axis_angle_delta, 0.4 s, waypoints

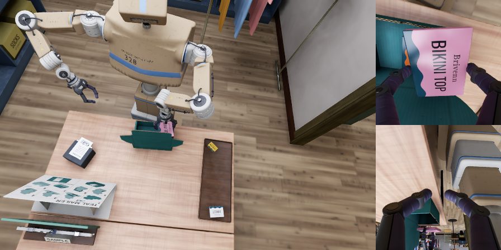R 242 -269 140, 0 50 -87, -100 0 0, 19, tips 0 -18 146, 0 17 147. L 282 188 131, 6 4 -100, -43 90 1, 84, tips 0 52 146, 0 -48 147. Base. Camera 797 316 1303, -44 0 -90, -26 96 13

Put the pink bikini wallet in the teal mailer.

right position: 0.0 0.0 0.0; rotation: -0.86 -0.49 0.11 0.1; gripper: 1.9; thumb: 0.0 0.0 -0.1; index: 0.0 0.0 0.0
left position: 2.7 -6.1 -0.7; rotation: -0.03 -0.01 -1.00 11.7; gripper: 6.9; thumb: 0.0 -1.2 0.0; index: 0.0 1.6 -0.1
base: 0.0 0.0 0.0
